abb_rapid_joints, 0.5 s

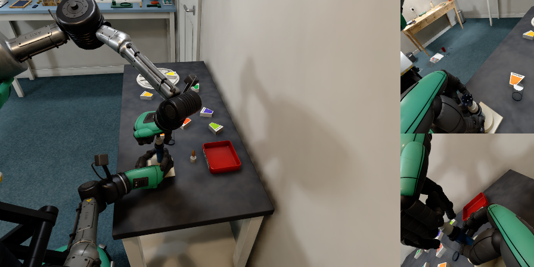R joints 88 15 -119 107 -25 -66 -157, 479 164 880, 33 93 -14, 94 -34 -5, 16, tips 14 30 124, 24 61 126, 5 62 125, -10 43 55, -22 42 51. L joints 120 19 -120 82 117 -112 -150, 476 169 933, 12 25 -96, 88 -48 -2, 24, tips 15 -20 124, 15 -74 126, 6 -44 74, -10 -40 66, -21 -39 60. Torso joints 210. Camera 485 -375 1409, 16 75 -65, 98 -17 4
T_ROB_R: MoveAbsJ [88.1,15.3,-119.3,106.9,-25.1,-65.7,-156.9], vmax, fine, tool0;
T_ROB_R: g_MoveTo 16.0;
T_ROB_R: Set_thumb [14.4,30.2,124.2];
T_ROB_R: Set_index [23.6,60.6,125.8];
T_ROB_R: Set_middle [5.1,61.8,125.4];
T_ROB_R: Set_ring [-10.3,42.7,55.4];
T_ROB_R: Set_little [-22.2,42.2,50.6];
T_ROB_L: MoveAbsJ [120.0,19.2,-120.4,82.0,117.1,-111.7,-149.6], vmax, fine, tool0;
T_ROB_L: g_MoveTo 24.2;
T_ROB_L: Set_thumb [15.2,-19.9,123.8];
T_ROB_L: Set_index [15.1,-74.4,125.6];
T_ROB_L: Set_middle [6.2,-43.7,74.2];
T_ROB_L: Set_ring [-9.7,-40.2,66.1];
T_ROB_L: Set_little [-21.4,-38.8,59.8];
Set_torso [209.8];

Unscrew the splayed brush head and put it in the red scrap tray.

T_ROB_R: MoveAbsJ [88.1,15.2,-119.4,106.8,-25.0,-65.6,-156.9], vmax, fine, tool0;
T_ROB_R: g_MoveTo 1.1;
T_ROB_R: Set_thumb [16.0,58.1,113.2];
T_ROB_R: Set_index [21.3,43.4,119.5];
T_ROB_R: Set_middle [5.3,51.8,121.2];
T_ROB_R: Set_ring [-10.6,42.1,55.7];
T_ROB_R: Set_little [-21.6,41.7,51.1];
T_ROB_L: MoveAbsJ [119.7,18.8,-120.4,81.0,116.5,-112.1,-151.4], vmax, fine, tool0;
T_ROB_L: g_MoveTo 12.9;
T_ROB_L: Set_thumb [15.2,-27.2,124.6];
T_ROB_L: Set_index [15.2,-65.0,125.6];
T_ROB_L: Set_ring [-9.7,-40.6,66.0];
T_ROB_L: Set_little [-20.9,-38.8,59.9];
